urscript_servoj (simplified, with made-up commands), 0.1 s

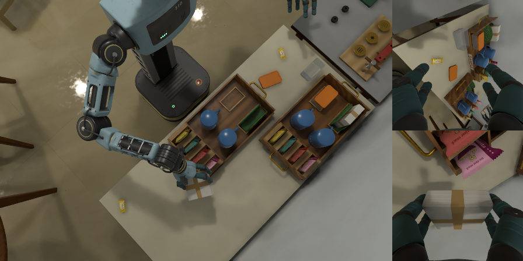R joints 41 59 -32 102 56 -76 -28, 584 -334 965, 55 5 -83, 45 82 35, 95, tips 18 -56 132, 19 56 132, -19 55 133, -19 -55 132. L joints -33 47 57 118 -91 80 -29, 398 461 994, 63 -32 -71, 67 -25 70, 94, tips 19 55 131, 19 -55 131, -19 -55 131, -19 55 131. Torso joints 683. Base. Camera 569 -303 2021, -11 10 -99, 70 71 -1
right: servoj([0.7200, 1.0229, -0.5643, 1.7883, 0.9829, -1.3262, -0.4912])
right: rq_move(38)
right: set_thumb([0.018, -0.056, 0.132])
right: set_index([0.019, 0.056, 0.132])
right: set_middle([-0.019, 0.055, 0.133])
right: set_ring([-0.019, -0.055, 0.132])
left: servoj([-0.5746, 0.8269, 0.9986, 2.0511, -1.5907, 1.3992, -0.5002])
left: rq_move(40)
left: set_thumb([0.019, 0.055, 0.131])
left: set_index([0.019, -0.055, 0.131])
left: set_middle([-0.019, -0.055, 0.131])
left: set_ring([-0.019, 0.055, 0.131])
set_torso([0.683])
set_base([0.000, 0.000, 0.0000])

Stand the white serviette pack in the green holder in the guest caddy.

right: servoj([0.7182, 0.9746, -0.5685, 1.8753, 0.8904, -1.3532, -0.1653])
right: rq_move(71)
right: set_thumb([0.018, -0.050, 0.133])
right: set_index([0.019, 0.044, 0.134])
right: set_middle([-0.019, 0.045, 0.134])
right: set_ring([-0.019, -0.044, 0.134])
left: servoj([-0.5750, 0.8249, 0.9976, 2.0508, -1.5912, 1.3979, -0.5022])
left: set_thumb([0.019, 0.056, 0.131])
left: set_middle([-0.019, -0.056, 0.131])
set_base([0.000, 0.000, 0.0001])
